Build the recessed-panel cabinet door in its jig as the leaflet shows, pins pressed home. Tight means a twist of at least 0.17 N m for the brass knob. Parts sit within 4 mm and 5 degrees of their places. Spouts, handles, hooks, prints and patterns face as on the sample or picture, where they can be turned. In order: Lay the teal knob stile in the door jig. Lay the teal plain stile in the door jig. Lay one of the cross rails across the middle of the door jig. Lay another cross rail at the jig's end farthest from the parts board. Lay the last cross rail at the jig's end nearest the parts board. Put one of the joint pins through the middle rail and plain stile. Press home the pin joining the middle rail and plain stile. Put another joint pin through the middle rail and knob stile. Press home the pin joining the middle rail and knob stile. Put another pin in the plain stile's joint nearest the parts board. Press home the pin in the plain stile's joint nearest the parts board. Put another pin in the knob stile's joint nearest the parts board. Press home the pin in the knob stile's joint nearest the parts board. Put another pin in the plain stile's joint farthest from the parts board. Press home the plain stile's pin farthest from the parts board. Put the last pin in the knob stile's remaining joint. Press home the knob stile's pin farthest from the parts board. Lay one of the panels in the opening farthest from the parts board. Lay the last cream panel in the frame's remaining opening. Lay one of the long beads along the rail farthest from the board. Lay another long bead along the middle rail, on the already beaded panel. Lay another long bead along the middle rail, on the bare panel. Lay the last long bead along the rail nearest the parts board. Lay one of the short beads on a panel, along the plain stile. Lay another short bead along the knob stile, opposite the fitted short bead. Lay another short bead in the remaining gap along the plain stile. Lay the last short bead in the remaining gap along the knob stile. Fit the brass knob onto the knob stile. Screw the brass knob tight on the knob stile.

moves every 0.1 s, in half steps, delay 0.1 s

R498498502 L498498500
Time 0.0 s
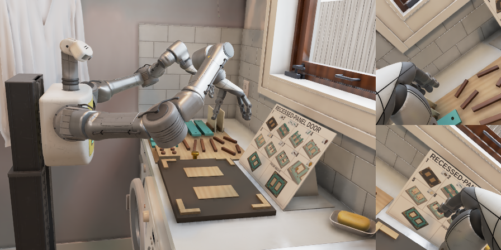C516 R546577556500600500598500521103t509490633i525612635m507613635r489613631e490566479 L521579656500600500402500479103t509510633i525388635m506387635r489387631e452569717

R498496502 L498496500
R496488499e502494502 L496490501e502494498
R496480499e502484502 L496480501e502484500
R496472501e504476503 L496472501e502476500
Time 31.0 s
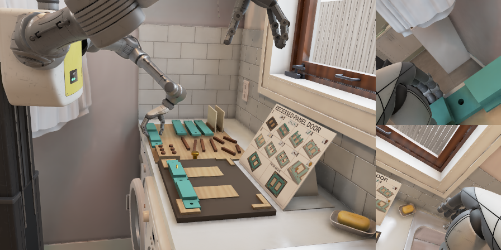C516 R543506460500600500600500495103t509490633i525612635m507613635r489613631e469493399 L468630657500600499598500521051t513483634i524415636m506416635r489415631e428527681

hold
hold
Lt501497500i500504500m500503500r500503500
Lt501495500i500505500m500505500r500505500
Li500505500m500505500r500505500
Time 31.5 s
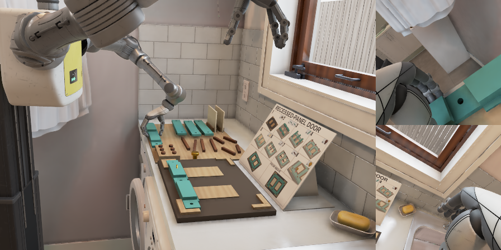C516 R543506460500600500600500495103t509490633i525612635m507613635r489613631e469493399 L467630657500600500598500521048t513482634i524417636m506417635r489416631e428528681

Lt501496500i500506500m500505500r500505500
Lt500493499i500505499m500502499r500506500
Lt502476495i499513497m500506498
Lt504460487i498520494m500510497r500505499
Lt505456484i498523493m500511497r500507498
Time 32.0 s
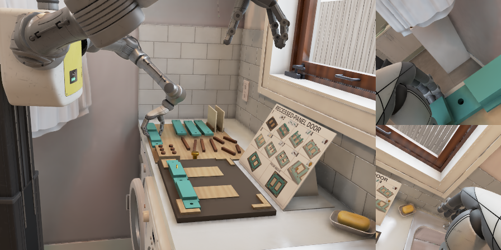C516 R543506460500600500600500495103t509490633i525612635m507613635r489613631e469493399 L467630657500600500598500521041t514479634i524422635m506421635r489421632e428528681

Lt505456484i498525493m500513497
Lt505457484
Lt505457484m500513496
Lt505457484
Lt505457484
L498488499t505457483
L498468499t505457483
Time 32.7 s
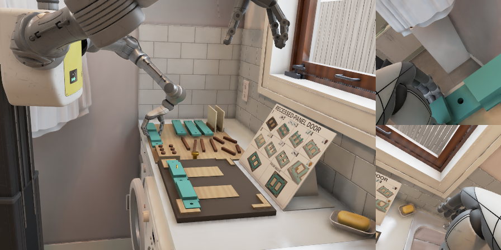C516 R543506460500600500600500495103t509490633i525612635m507613635r489613631e469493399 L467630657500600500598500521040t514478634i524422635m507421635r489421631e428528681

L502446495t505457483
L507430484t504457484
L517432468502492501500t504457484r500506499
L525446450502480501500t504457484
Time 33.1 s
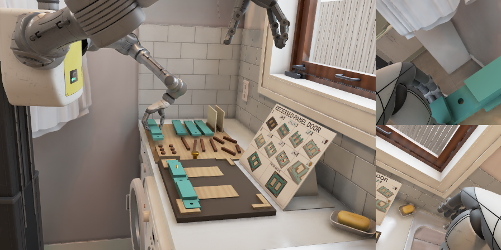C516 R543506460500600500600500495103t509490633i525612635m507613635r489613631e469493399 L469620656500600499598500521040t514478634i524422636m507421635r489421631e427522682

L529464441500472500500t504457484
L524482443500466500500t504457484
L519492447500462500500t504457484
L515496452498462499500t504457484e513506495
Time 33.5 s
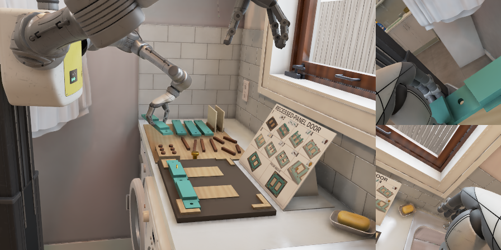C516 R543506459500600500600500495103t509490633i525612635m507613635r489613631e469493399 L474612644500600501592500540040t514478634i524422636m507421635r489421631e430520681

L514498454498462499500t504457484e513504495
L515498452500462500500t504457484
L518498451500464500500t504457484
L519500454498464499500t504457484
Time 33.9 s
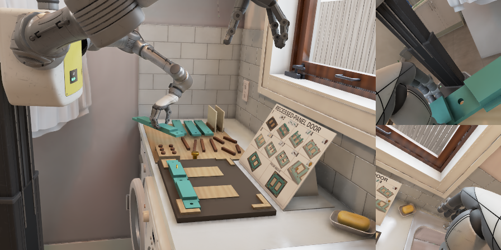C516 R543506460500600500600500495103t509490633i525612635m507613635r489613631e469493399 L478612634500600500576500564040t514478634i524422636m507421635r489421631e432521680

L519500454498462499500t504457484
L519498454500462500500t504457484
L521496454500462500500t504457484
L523498453499462497500t504457484m499513496
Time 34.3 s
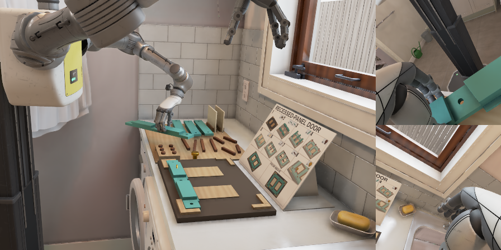C516 R543506460500600500600500495103t509490633i525612635m507613635r489613631e469493399 L483612624500600500556500583040t514478634i524422636m507421635r489421631e432523680

L520498456499464497500t504457484
L520498461498468499500t504457484
L520498461500470500500t504457484e513504495
L523498460500466500500t504457484i499525492
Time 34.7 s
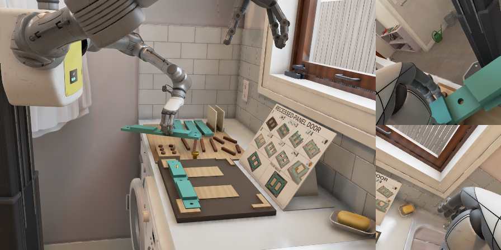C516 R543506459500600500600500495103t509490633i525612635m507613635r489613631e469493399 L488612614500600500532500595040t514478634i524422636m506421635r489421631e433525679

L524498456498464499500t504457484
L525498454499464497500t504457484
L527498455501462498500t504457484
L527498455500462500500t504457484
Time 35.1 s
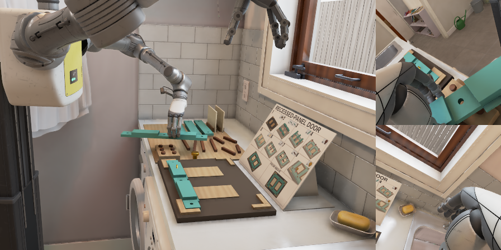C516 R543506459500600500600500495103t509490633i525612635m507613635r489613631e469493399 L494612605500600500506500600040t514478634i525422636m506421635r489421631e435526678

L529498456500462500500t504457484
L530498457499462497500t504457484
L530498457499464497500t504457484
L529498456499464497500t504457484
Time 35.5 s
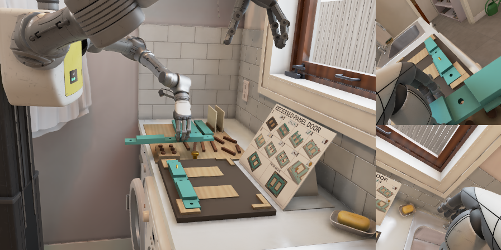C516 R543506459500600500600500495103t509490633i525612635m507613635r489613631e469493399 L501612596500600500477500597040t514478634i525422636m506421635r489421631e438530677

L529498460501466498500t504457484
L527496464499470497500t504457483
L527498464499468497500t503457483
L533498460500466500500t503457484
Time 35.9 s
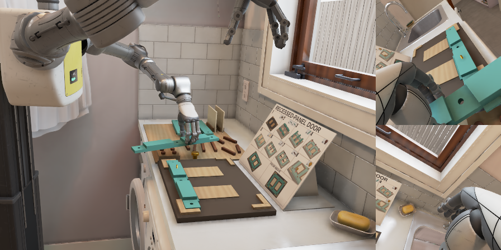C516 R543506459500600500600500495103t509490633i525612635m507613635r489613631e469493399 L508612587500600500453500588040t514478634i525422636m506421635r489421631e441539673

L536500459500464500500t503457484
L537498457501462498500t503457484
L537500457501462498500t503457483
L539498458501462498500t503457483
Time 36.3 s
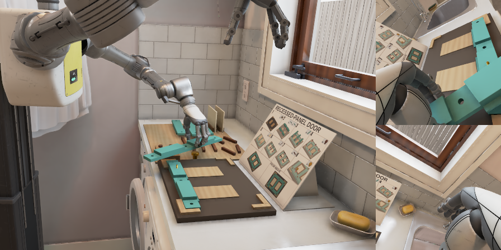C516 R543506459500600500600500495103t509490633i525612635m507613635r489613631e469493399 L516612578500600500431500573040t514478634i525422636m506421635r489421631e445552666

L540498459501462498500t503457483m500513496
L543498458501464498500t503457483
L543498458501464498500t503457484r500507498
L542498460501462498500t503457484
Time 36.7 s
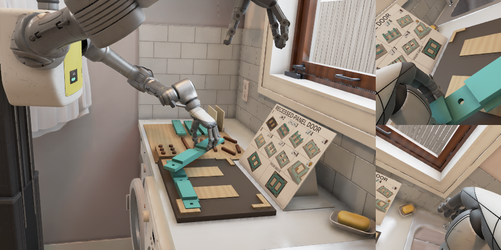C516 R543506459500600500600500495103t509490633i525612635m507613635r489613631e469493399 L525612569500600500414500551040t514478634i525422636m506421635r489421631e451564654

L544498461501462498500t503457484
L545496459501462498500t503457483r500506499e542524427
L544496461501462498500t503457483
L544498461501462498500t503457483
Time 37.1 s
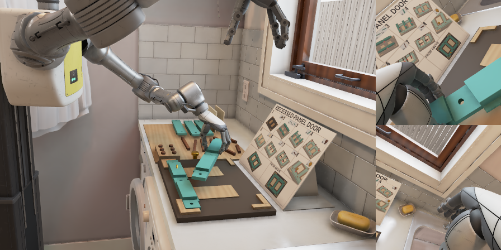C516 R543506459500600500600500495103t509490633i525612635m507613635r489613631e469493399 L535612560500600500403500524040t514478634i525422636m507421635r489421631e460572639

L544498461501462498500t503457484
L546496461501464498500t503457484
L543504462501466498500t503457484
L537516466501468498500t503457484
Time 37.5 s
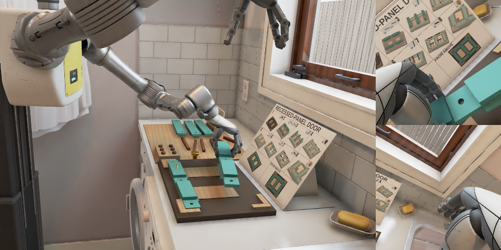C516 R543506459500600500600500495103t509490633i525612635m507613635r489613631e469493399 L546612551500600500400500496040t514478634i525422636m507421635r489421631e468575621

L526526477501476498500t503457484
L511528490t503457484
L502522501500496500500t503457484e502502490
L498510505t504457484
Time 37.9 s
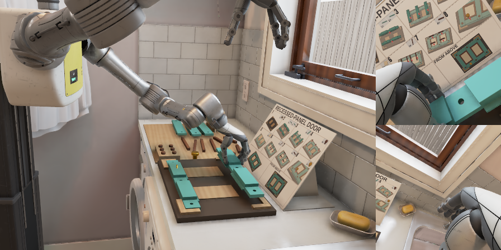C516 R543506459500600500600500495103t509490633i525612635m507613635r489613631e469493399 L552617545500600501402500479040t514478634i525422636m507421635r489421631e471577609

Lt504457484
Lt504457484
Lt504457484
L496502500499502497500t504457484
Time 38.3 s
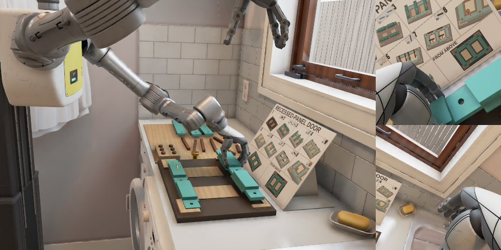C516 R543506459500600500600500495103t509490633i525612635m507613635r489613631e469493399 L552619545500600501402500478040t514478634i525422636m507421635r489421631e471577609

L494510504t504457484i497525492
L493516506498500499500t504457484
L493516506t504457484
L496510500498500499500t504457484
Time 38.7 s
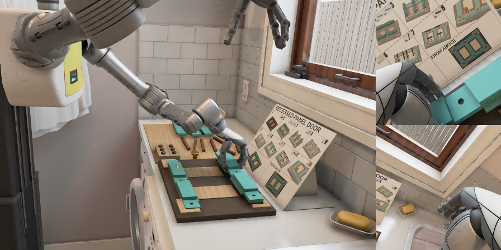C516 R543506459500600500600500495103t509490633i525612635m507613635r489613631e469493399 L552622545501600501402501479040t514478634i525422636m507421635r489421631e469578609

L498504495t504457484
L498504495496500498500t504457484
L498508499492500499500t504457484
L499508502492500499500t503457484
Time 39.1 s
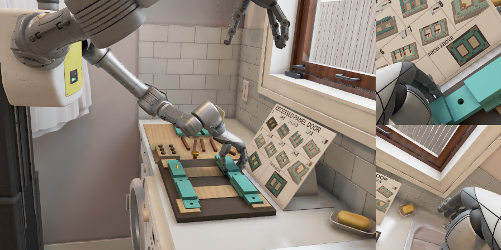C516 R543506459500600500600500495103t509490633i525612635m507613635r489613631e469493399 L551624545501600500402501478040t514478634i524422636m506421635r489421631e469579609

L503504503t503457484
L505502502t503457484
L501504503t503457483
L497504503t503457483
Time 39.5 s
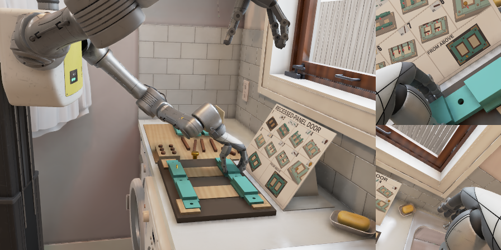C516 R543506459500600500600500495103t509490633i525612635m507613635r489613631e469493399 L552626545501600497402501478040t514478634i524422635m506421635r489421631e468580609

L497502501t503457484
Lt503457484
Lt503457484
Lt503457484
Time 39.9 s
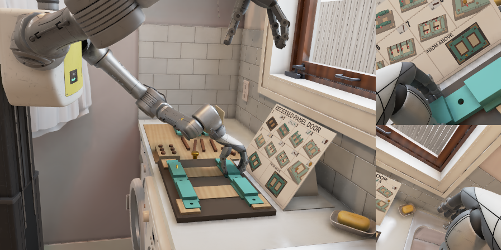C516 R543506459500600500600500495103t509490633i525612635m507613635r489613631e469493399 L552627545501600496402501479040t514478634i524422635m506421635r489421631e467580609

L497500501t501477494i499513497m500507498r500503499
Lt500500499i500501500m500501500r500501500
Lt500501500i500499500m500499500r500499500
hold
Lt500499500i500499500m500499500r500498500
L497498503t500499500i500499500m500499500r500498500
Lt499503500i500495500m500495500r500495500
Lt499506500i500493500m500492500r500494500
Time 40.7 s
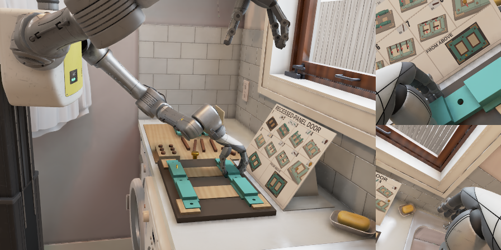C516 R543506459500600500600500495103t509490633i525612635m507613635r489613631e469493399 L552627545502600496402501478045t513481634i524420636m506419635r489419631e467581609

Lt499504500i500495500m500495500r500496500
Lt500501500i500499500m500499500r500499500
Lt500498500i500502500m500502500r500501500
Lm500502500
hold
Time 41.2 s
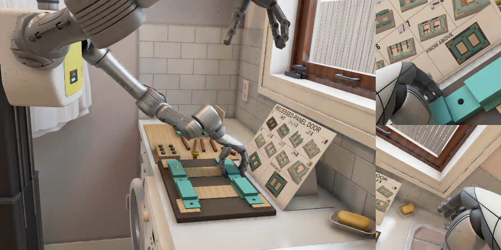C516 R543506459500600500600500495103t509490633i525612635m507613635r489613631e469493399 L552627545502600496402501478053t513484634i524415636m507414635r489415631e467581609

Lt500499500
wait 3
L498498504
hold
hold
L497498503
hold
L497494503
L497478501t500499500m500501500
L498460504e515482507
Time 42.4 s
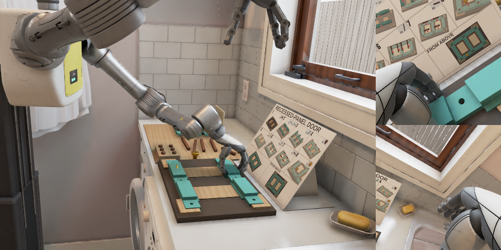C516 R543506459500600500600500495103t509490633i525612635m507613635r489613631e469493399 L552627546502600496402501478051t513483634i524416636m506415635r489415631e467581610

L492450518
L483450538
L472466566
L466482590502502501500
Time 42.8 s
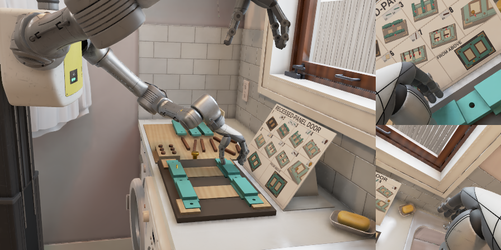C516 R543506459500600500600500495103t509490633i525612635m507613635r489613631e469493399 L551618549502600496402501478050t513482634i524416636m506416635r489415631e468578615

L461494601e460494585
L460498603e454490587
L460500603e450490583
L460500603e444486580
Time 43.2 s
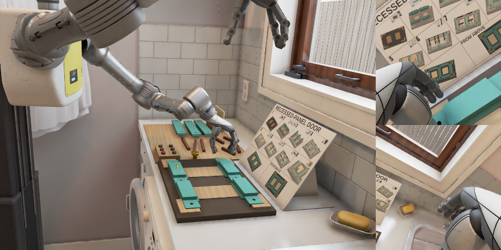C516 R543506459500600500600500495103t509490633i525612635m507613635r489613631e469493399 L543615570502600497402501479050t513482634i524416636m506416635r489415631e458577633

L460500603502502501500
L460500603
L460500603
L462498604
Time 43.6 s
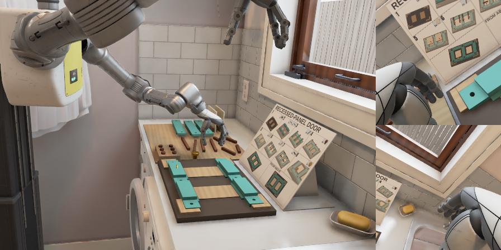C516 R543506459500600500600500495103t509490633i525612635m507613635r489613631e469493399 L535616593502600498402501480050t513482634i524416636m506416635r489415631e444574651

L460500603501502503500e439458567
L460500603e438452564
L461498601e437452557
L461498601e435450552
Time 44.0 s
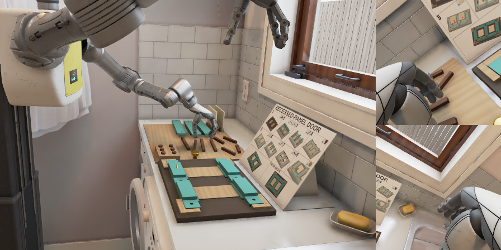C516 R543506459500600500600500495103t509490633i525612635m507613635r489613631e469493399 L526616615501600498402500481050t513482634i524416636m506416635r489415631e429565666

L461498601e437448546
L461500601503502499500e443444540
L459500600
L461498601
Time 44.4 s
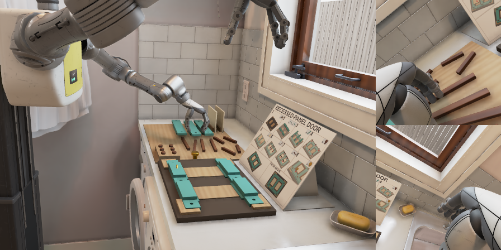C516 R543506459500600500600500495103t509490633i525612635m507613635r489613631e469493399 L518616638501600498402501482050t513482634i524416636m506416635r489415631e415553677

L461500601
L461498601
L459498600502502501500
L459498600
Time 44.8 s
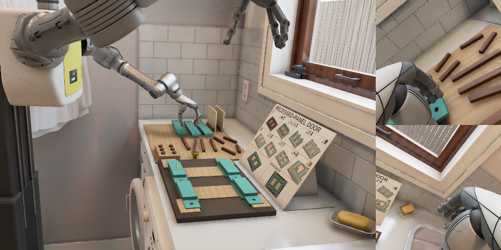C516 R543506460500600500600500495103t509490633i525612635m507613635r489613631e469493399 L510616660501600499402501482050t513482634i524416636m506416635r489415631e403540683

L461498601
L460500598
L465504587
L470508572502500501500
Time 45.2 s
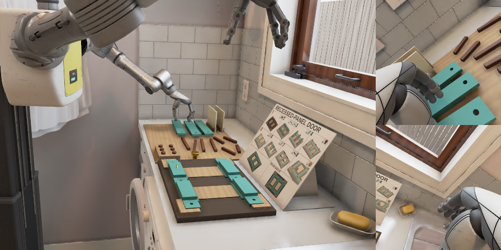C516 R543506460500600500600500495103t509490633i525612635m507613635r489613631e469493400 L502616682501600499401501483050t513482634i524416636m506416635r489415631e397527685

L481516542
L492522514
L497516501
hold
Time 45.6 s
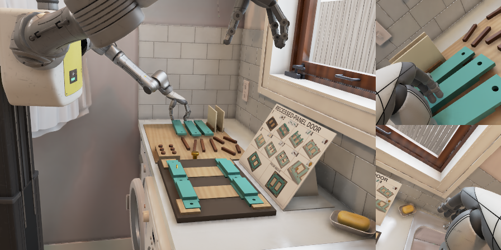C516 R543506460500600500600500495103t509490633i525612635m507613635r489613631e469493400 L498620693500600499401500484050t513482634i524416636m506416635r489415631e396525685

hold
hold
hold
L497498497
L499498493
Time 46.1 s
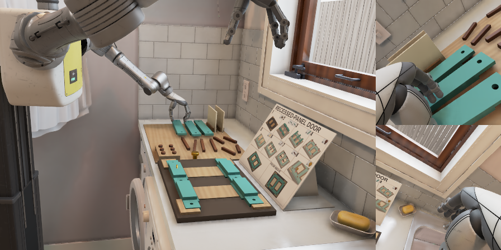C516 R543506460500600500600500495103t509490633i525612635m507613635r489613631e469493400 L498621693500600500401500483050t513482634i524416636m506416635r489415631e396526685

hold
L497496497
hold
hold
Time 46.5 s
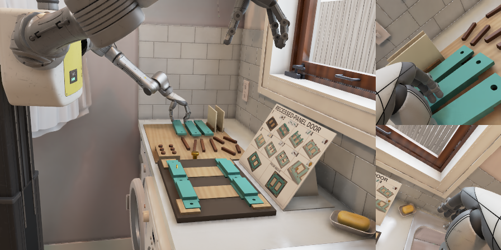C516 R543506460500600500600500495103t509490633i525612635m507613635r489613631e469493400 L498620692500600500401500483050t513482634i524416636m506416635r489415631e396526685

L497514497
L497530497
L499534497
L497530497
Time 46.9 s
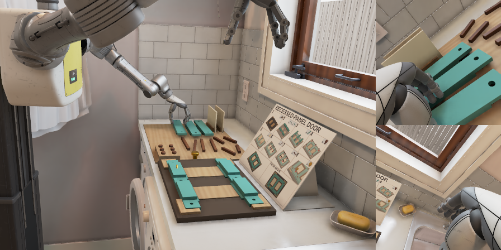C516 R543506460500600500600500495103t509490633i525612635m507613635r489613631e469493400 L498625692500600500401500484050t513482634i524416636m506416635r489415631e396529685

L492518499
L488510497
L488506497
L488506497
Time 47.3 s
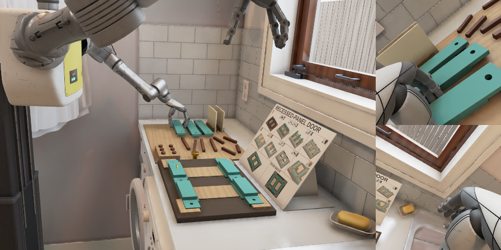C516 R543506460500600500600500495103t509490633i525612635m507613635r489613631e469493400 L497629692500600500401500484050t513482634i524416636m506416635r489415631e395534684

hold
hold
hold
Lt500497500i500504500m500504500r500503500
Lt501496500i500505500m500505500r500505500
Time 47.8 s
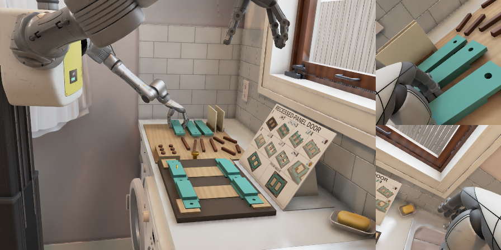C516 R543506460500600500600500495103t509490633i525612635m507613635r489613631e469493400 L496630692500600500401500484050t513482634i524416636m506416635r489415631e394535684

Lt501496500i500506500m500505500r500505500
Lt500501500i500506500m500505500r500505500
Lt500492499i500505499m500502499r500506500
Lt502474494i499512497m500506498
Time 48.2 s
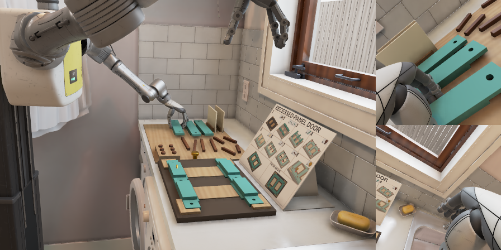C516 R543506460500600500600500495103t509490633i525612635m507613635r489613631e469493400 L496630692500600500401500483044t513482634i525421636m506421636r489421631e394535684

Lt504458486i499519494m500509496r500505499
Lt505456484i498522493m500511496r500507498
Lt505457484i498524493m500513496
Lt505457485i498525493
Lt505457484
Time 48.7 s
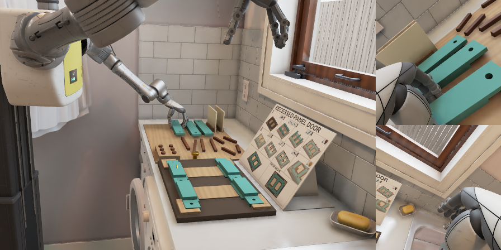C516 R543506460500600500600500495103t509490633i525612635m507613635r489613631e469493400 L496630692500600500401500483040t514478634i525422635m507421635r489421631e394535684

Lt505457484
Lt505457484
L499486497t505457484
L499468497t505457484
